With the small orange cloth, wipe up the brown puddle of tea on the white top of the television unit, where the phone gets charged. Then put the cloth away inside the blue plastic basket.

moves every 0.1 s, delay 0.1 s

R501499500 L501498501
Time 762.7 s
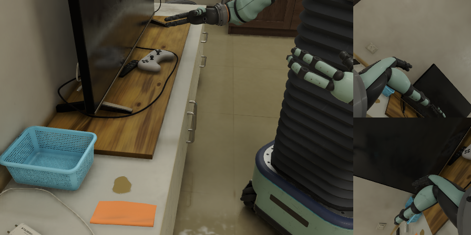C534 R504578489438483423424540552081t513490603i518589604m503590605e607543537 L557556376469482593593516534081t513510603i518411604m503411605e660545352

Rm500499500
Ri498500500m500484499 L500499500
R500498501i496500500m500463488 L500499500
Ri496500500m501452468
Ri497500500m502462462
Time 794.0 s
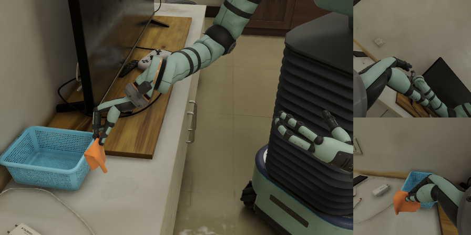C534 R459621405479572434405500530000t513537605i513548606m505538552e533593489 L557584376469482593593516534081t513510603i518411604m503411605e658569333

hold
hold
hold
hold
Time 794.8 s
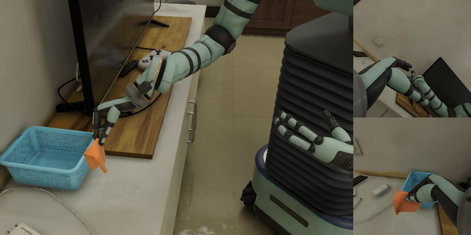C534 R459621405479572434405500530000t513537605i513548606m505538552e533593489 L557584376469482593593516534081t513510603i518411604m503411605e658569333

hold
hold
hold
hold
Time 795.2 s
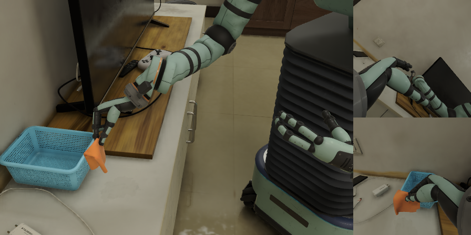C534 R459621405479572434405500530000t513537605i513548606m505538552e533593489 L557584376469482593593516534081t513510603i518411604m503411605e658569333

hold
hold
hold
hold
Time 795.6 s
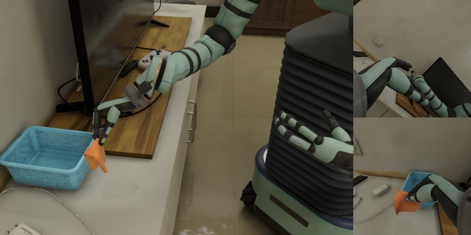C534 R459621405479572434405500530000t513537605i513548606m505538552e533593489 L557584376469482593593516534081t513510603i518411604m503411605e658569333

hold
hold
hold
hold
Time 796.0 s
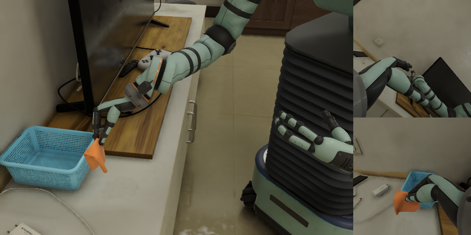C534 R459621405479572434405500530000t513537605i513548606m505538552e533593489 L557584376469482593593516534081t513510603i518411604m503411605e658569333

hold
hold
hold
hold
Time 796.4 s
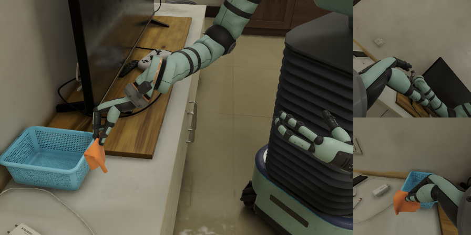C534 R459621405479572434405500530000t513537605i513548606m505538552e533593489 L557584376469482593593516534081t513510603i518411604m503411605e658569333

hold
hold
hold
hold
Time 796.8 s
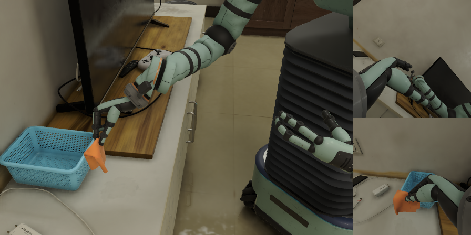C534 R459621405479572434405500530000t513537605i513548606m505538552e533593489 L557584376469482593593516534081t513510603i518411604m503411605e658569333

hold
hold
hold
hold
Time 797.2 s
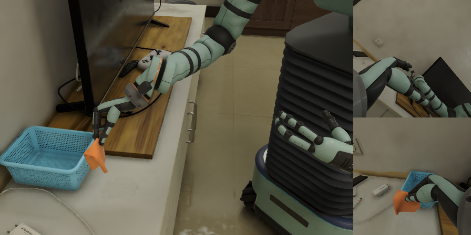C534 R459621405479572434405500530000t513537605i513548606m505538552e533593489 L557584376469482593593516534081t513510603i518411604m503411605e658569333

hold
hold
hold
hold
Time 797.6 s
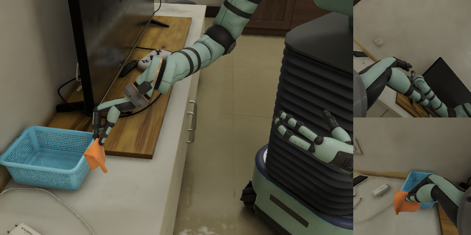C534 R459621405479572434405500530000t513537605i513548606m505538552e533593489 L557584376469482593593516534081t513510603i518411604m503411605e658569333

hold
hold
hold
hold
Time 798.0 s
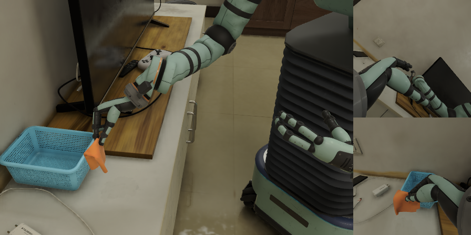C534 R459621405479572434405500530000t513537605i513548606m505538552e533593489 L557584376469482593593516534081t513510603i518411604m503411605e658569333

hold
hold
hold
hold
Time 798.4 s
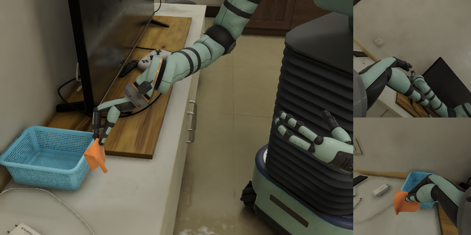C534 R459621405479572434405500530000t513537605i513548606m505538552e533593489 L557584376469482593593516534081t513510603i518411604m503411605e658569333

hold
hold
hold
hold
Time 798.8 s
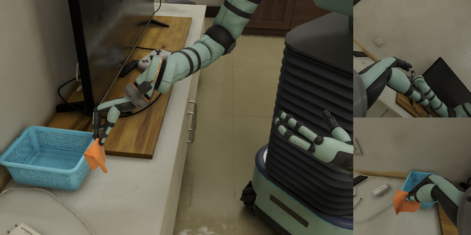C534 R459621405479572434405500530000t513537605i513548606m505538552e533593489 L557584376469482593593516534081t513510603i518411604m503411605e658569333

hold
hold
hold
hold
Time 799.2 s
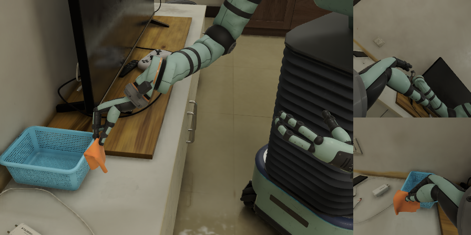C534 R459621405479572434405500530000t513537605i513548606m505538552e533593489 L557584376469482593593516534081t513510603i518411604m503411605e658569333

hold
hold
hold
hold
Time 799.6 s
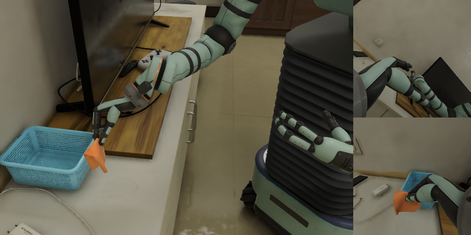C534 R459621405479572434405500530000t513537605i513548606m505538552e533593489 L557584376469482593593516534081t513510603i518411604m503411605e658569333

hold
hold
hold
hold
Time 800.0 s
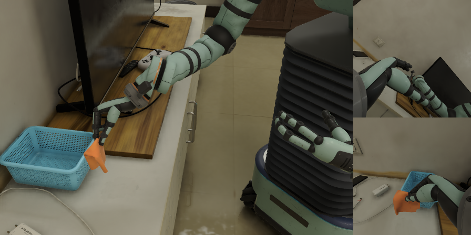C534 R459621405479572434405500530000t513537605i513548606m505538552e533593489 L557584376469482593593516534081t513510603i518411604m503411605e658569333

hold
hold
hold
hold
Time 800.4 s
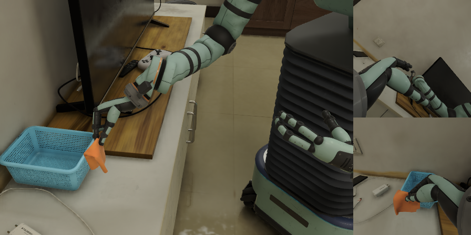C534 R459621405479572434405500530000t513537605i513548606m505538552e533593489 L557584376469482593593516534081t513510603i518411604m503411605e658569333

hold
R497485502502500499500
R492472503504500498500e486494497
R482467508507500498500e477489496
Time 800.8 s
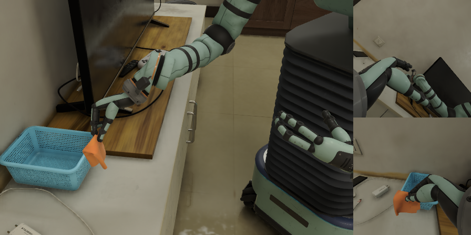C534 R458617406480574435405500530000t513537605i513548606m505538552e532593489 L557584376469482593593516534081t513510603i518411604m503411605e658569333

R472468512509500497500e471485494
R464482515510500497500e469482493
R460500517510500497500
R464518516508500497500t502523490i504477490
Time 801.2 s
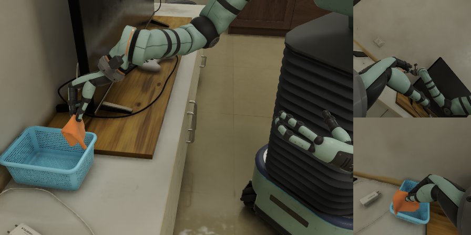C534 R444609411483582446405500530000t513537605i513548606m505538552e521587487 L557584376469482593593516534081t513510603i518411604m503411605e658569333

R472532514506500498500t503527488i505474488
R480541511t504530485i506471485
R486544507t504533483i506468482
R493542505t504536480i507465479
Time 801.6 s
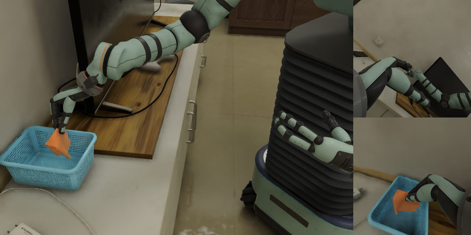C534 R432625416486587452405501530000t513537605i513548606m505538552e514582484 L557584376469483593593516534081t513510603i518411604m503411605e658569333

R497537503t505539477i508463476
R499529502
R501521501
R502510500
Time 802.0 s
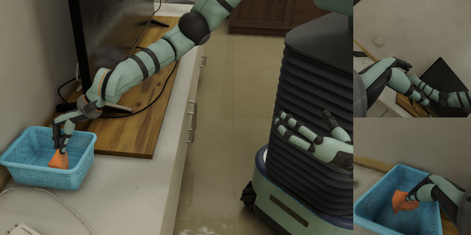C534 R430640417485586452405500530000t513538605i513548606m505538552e514581479 L557584376469483593593516534081t513510603i518411604m503411605e658569333

Rt505536480i507465479
Rt503529486i505471485
Rt502521491i504479491
Rt502521492
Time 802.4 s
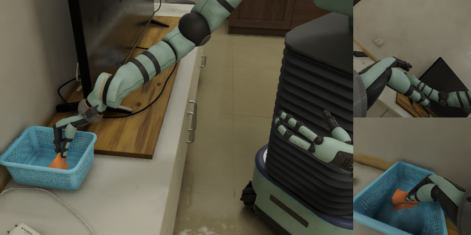C534 R431642417485586452405500530000t513538605i514548607m505538552e514581478 L557584376469483593593516534081t513510603i518411604m503411605e658569333

hold
hold
R501498500
hold
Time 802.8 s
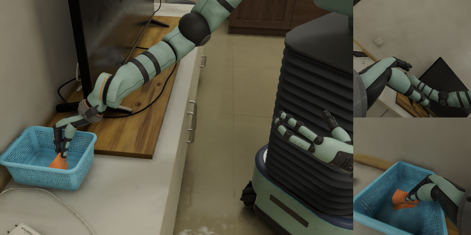C534 R431642417485586452405500530000t513537605i513548606m505538552e514581478 L557584376469483593593516534081t513510603i518411604m503411605e658569333

hold
hold
hold
Rt502521492
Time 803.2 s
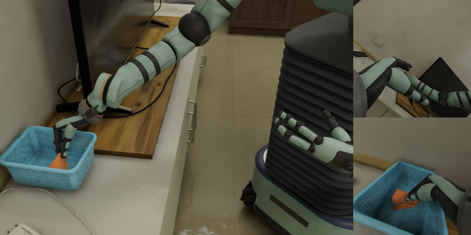C534 R431642417485586452405500530000t513537605i513548606m505538552e514581477 L557584376469483593593516534081t513510603i518411604m503411605e658569333

Rt501513495i503486494m500499502
Rt500493500i501502498m500500504
Rt500484500i499514499m500499508
Rt500481499i499515499m500499505
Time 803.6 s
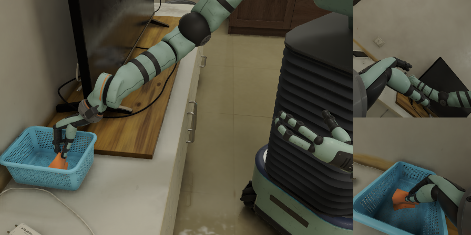C534 R431642417485586452405500530000t513536605i514549606m505538555e514581477 L557584376469483593593516534081t513510603i518411604m503411605e658569333

Rt499480499i498515500m500500503
Rt499488499i499506500m500500502
Rt500494500m500500504
Rt500499500
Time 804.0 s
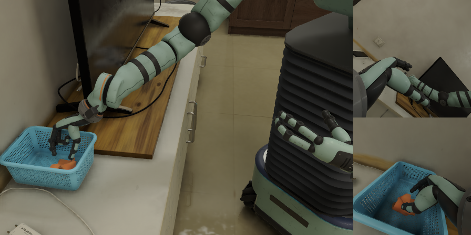C534 R431642417485586452405500530022t512516604i512564605m505537560e514581477 L557584376469483593593516534081t513510603i518411604m503411605e658569333

hold
R501497500t500499500i500501500
R501489501499500500500t500493500i500506500e497498505
R502478502498500501500t500488500i500512500e499500512
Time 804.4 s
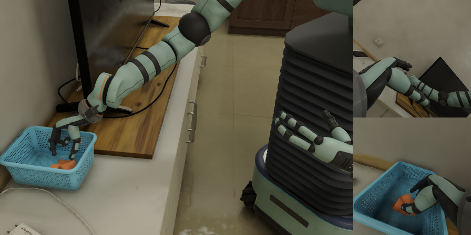C534 R431641417485586452405500530023t513515605i512564605m505537563e514581477 L557584376469482593593516534081t513510603i518411604m503411605e658569333

R504468503496500502500t500488500i500511500e502502517
R506462503494500502500
R510461506493500502500
R515462508493500502500
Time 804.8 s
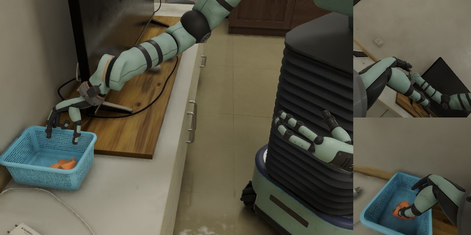C534 R433627418483582446405500530041t512503605i512576605m505537563e515582486 L557584376469483593593516534081t513510603i518411604m503411605e658569333

R518468509493500502500
R519476510493500502500
R517484509494499502500
R514489508496500501500e508502514
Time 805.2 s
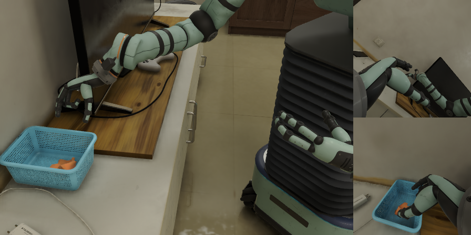C534 R440615422480576438405500530042t513502605i512576605m505537563e521586496 L557584376469482593593516534081t513510603i518411604m503411605e658569333

R509494505498500501500
hold
hold
hold
